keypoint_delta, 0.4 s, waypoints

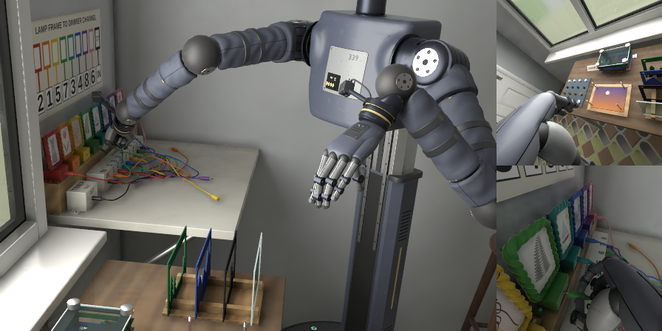R -413 554 1622, -53 85 7, 13 0 99, 0, tips 17 37 105, 20 58 108, 7 45 63, -10 43 56, -22 42 51. L 185 385 952, 0 100 0, 79 0 61, 96, tips 15 12 123, 21 -106 124, 4 -106 125, -13 -107 122, -28 -104 102. Base. Camera 646, 2 34 94, 100 -5 0

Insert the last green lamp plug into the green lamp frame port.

R491500497500500505501500504t503516491i503483489m500500500r500500500l501499500 L499500500501501500501501500 B500500500
